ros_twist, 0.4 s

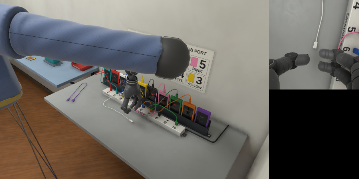R 642 -294 943, -3 -2 -100, 99 13 -3, 17, tips 0 -21 158, 15 19 160, -15 19 160. Base. Camera 36 -951 1661, 58 61 -54, 73 -69 1

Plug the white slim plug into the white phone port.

twist: {linear: {x: 0.002, y: -0.017, z: -0.041}, angular: {x: -0.08, y: 0.03, z: -0.02}}
gripper: {position: 0.017}
thumb: {thumb_x: 0.000, thumb_y: 0.000, thumb_z: 0.000}
index: {index_x: 0.000, index_y: 0.000, index_z: 0.000}
middle: {middle_x: 0.000, middle_y: 0.000, middle_z: 0.000}
cmd_vel: {linear: {x: 0.000, y: 0.000}, angular: {z: 0.003}}
